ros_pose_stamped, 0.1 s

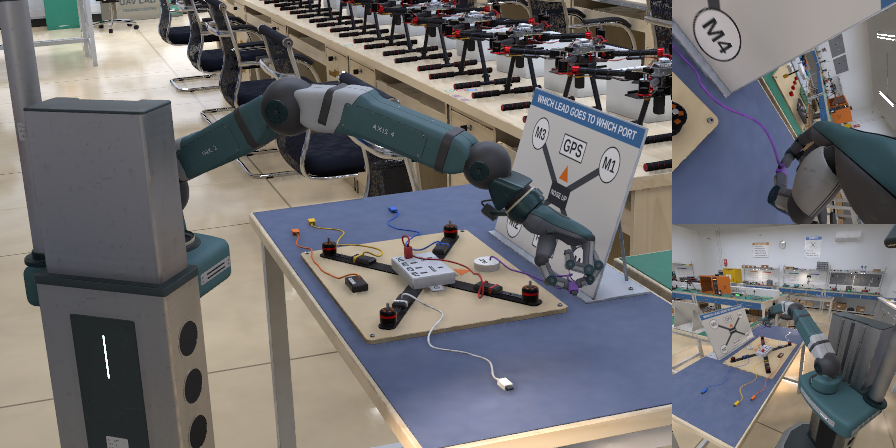R -6 -781 76, -38 -21 -90, 41 -91 4, 3, tips 18 34 107, 19 58 108, 7 45 62. Base. Camera -1597 -1085 705, 87 38 -30, 39 -92 -6
pose: {position: {x: -0.0059, y: -0.7814, z: 0.0756}, orientation: {x: 0.954, y: 0.203, z: -0.212, w: 0.064}}
gripper: {position: 0.0030}
thumb: {thumb_x: 0.0175, thumb_y: 0.0336, thumb_z: 0.1065}
index: {index_x: 0.0189, index_y: 0.0581, index_z: 0.1082}
middle: {middle_x: 0.0066, middle_y: 0.0451, middle_z: 0.0621}
base: {forward: 0.0000, left: 0.0000, turn_left: 0.000}

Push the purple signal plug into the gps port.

pose: {position: {x: 0.0009, y: -0.7722, z: 0.1019}, orientation: {x: 0.984, y: 0.118, z: -0.130, w: 0.030}}
gripper: {position: 0.0000}
thumb: {thumb_x: 0.0192, thumb_y: 0.0448, thumb_z: 0.1009}
index: {index_x: 0.0204, index_y: 0.0477, index_z: 0.1027}
middle: {middle_x: 0.0066, middle_y: 0.0447, middle_z: 0.0625}
